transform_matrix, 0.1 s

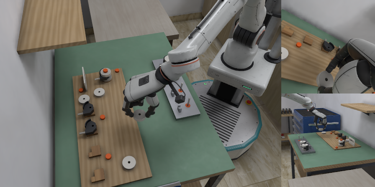R 710 -199 109, 1 -1 -100, 54 -84 1, 24, tips 21 35 176, 21 98 178, 9 64 90, -14 60 80, -31 59 73. Base. Camera 1125 85 827, -53 -36 -77, -55 84 -1
matrix: 0.844 0.536 0.012 0.710 0.536 -0.844 -0.005 -0.199 0.007 0.011 -1.000 0.109; gripper: 0.024; thumb: 0.021 0.035 0.176; index: 0.021 0.098 0.178; middle: 0.009 0.064 0.090; ring: -0.014 0.060 0.080; little: -0.031 0.059 0.073
base: 0.000 0.000 0.000

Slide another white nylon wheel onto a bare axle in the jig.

matrix: 0.858 0.514 -0.006 0.663 0.514 -0.858 0.004 -0.170 -0.003 -0.007 -1.000 0.108; gripper: 0.009; thumb: 0.023 0.053 0.172; index: 0.023 0.081 0.174; ring: -0.014 0.062 0.079; little: -0.030 0.059 0.072
